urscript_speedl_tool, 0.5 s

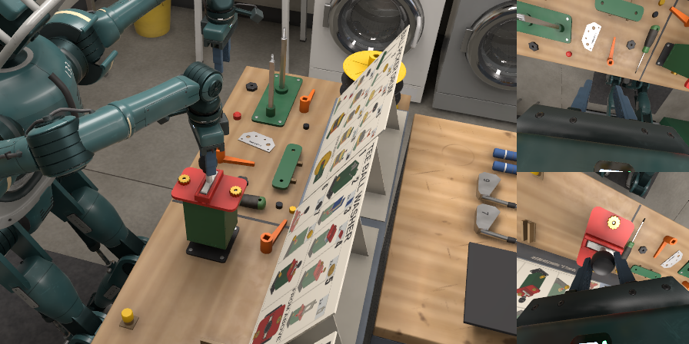R -97 878 939, 0 100 0, -32 0 95, 39. L -79 839 1256, 0 100 1, -30 1 -96, 39. Base. Camera 1137, 1 69 72, 100 -1 0

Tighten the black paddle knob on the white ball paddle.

speedl(in_tool([0.000, 0.000, 0.001, 0.00, -0.01, 2.08]), a=5) # right
rq_move(171) # right
speedl(in_tool([0.000, 0.000, 0.000, 0.00, 0.00, 0.00]), a=5) # left
rq_move(164) # left
set_base([0.000, 0.000, 0.000])
